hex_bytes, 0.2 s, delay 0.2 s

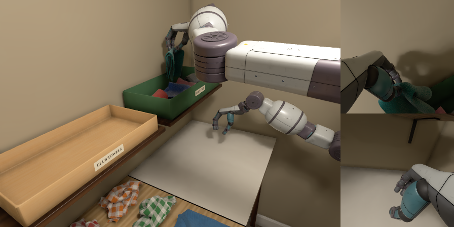R 259 614 1109, -35 92 -17, -60 -8 79, 44, tips 21 26 153, 30 90 155, 5 91 155. L 13 161 1168, -38 89 25, 75 46 -48, 5, tips 19 -46 152, 30 -72 154, 6 -71 155. Base. Camera 1518, -2 41 91, 100 5 0

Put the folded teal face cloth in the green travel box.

800800800800800800A1C8008008008008008008008008007E67E786C841802801FFF800800800800800800800800800800800800
